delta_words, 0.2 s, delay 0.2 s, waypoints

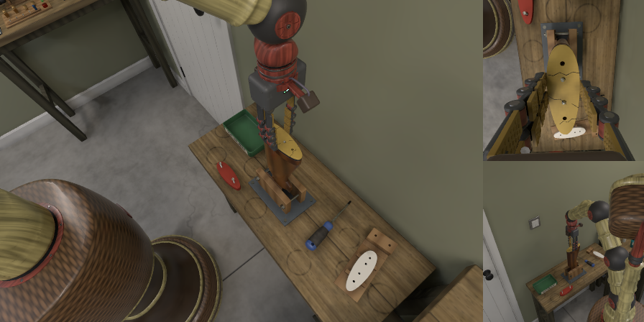R 19 486 354, 1 100 0, 81 -1 59, 41. Base. Camera 813, -12 86 51, 99 13 0

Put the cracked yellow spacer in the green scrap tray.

R right 2 up 5 away 1 tipaway 0 close 8 B500500500
